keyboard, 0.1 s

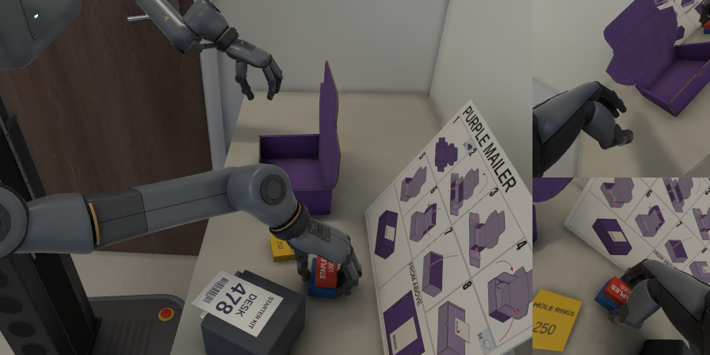R 87 592 521, -1 100 0, 99 1 -11, 41, tips 17 17 123, 26 75 125, 6 74 125, -15 72 121. L -25 485 1015, 16 99 -5, -95 17 24, 35, tips 17 -21 124, 26 -73 125, 6 -73 124, -15 -73 121. Base. Camera 1394, -1 59 81, 100 2 0

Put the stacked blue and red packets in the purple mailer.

R> a1 r14 w3 x15 L> x1
